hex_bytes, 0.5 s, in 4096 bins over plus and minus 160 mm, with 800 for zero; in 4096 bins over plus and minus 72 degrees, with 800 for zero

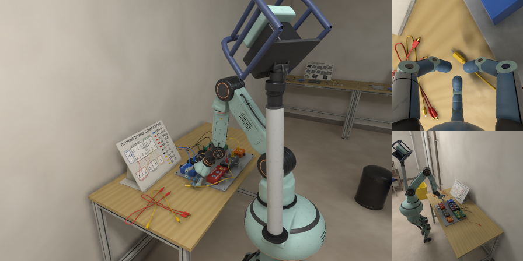R -31 800 1156, -56 83 9, 81 57 -13, 22, tips 0 -20 133, 16 10 133, -17 9 133. Base. Camera 1661, 0 39 92, 100 0 0

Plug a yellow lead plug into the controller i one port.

8208039907F98017FFD6F800800800800800800800800800800800800
